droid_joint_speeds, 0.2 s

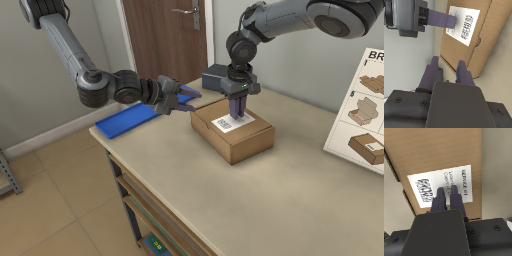R joints 45 4 -84 67 -65 -40 64, 374 46 98, 2 7 -100, 97 -25 0, 12. L joints 4 42 -96 105 66 -20 -61, 278 133 152, 84 -24 -49, -47 13 -87, 35. Torso joints 617. Base. Camera -200 -417 560, 53 63 -57, 72 -68 -8

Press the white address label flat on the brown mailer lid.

[-0.08, -0.04, -0.10, -0.05, 0.16, -0.02, -0.05, 0.87, 0.29, 0.75, 0.09, 0.41, -0.49, -0.23, 0.47, 0.36, 0.000, 0.000, 0.000, 0.00]
